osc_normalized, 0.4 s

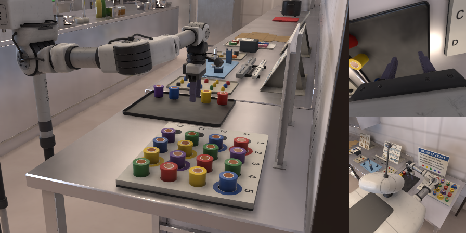R 669 285 81, -1 0 -100, 2 -100 0, 56. Base. Camera 1018 -999 487, -29 89 -34, 95 32 2

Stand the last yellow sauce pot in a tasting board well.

[0.003, 0.563, -0.001, 0.000, 0.000, 0.000, -0.01, 0.000, 0.000, 0.000]
